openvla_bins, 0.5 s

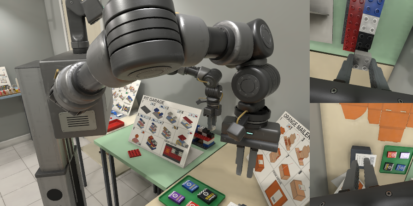R 208 155 495, 3 94 33, -89 -12 45, 12. L 322 131 1209, 4 95 32, 73 -25 64, 31. Base. Camera 652, -4 -94 -33

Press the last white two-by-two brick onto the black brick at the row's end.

128 128 128 128 128 128 27 127 135 130 128 128 128 1 128 128 128
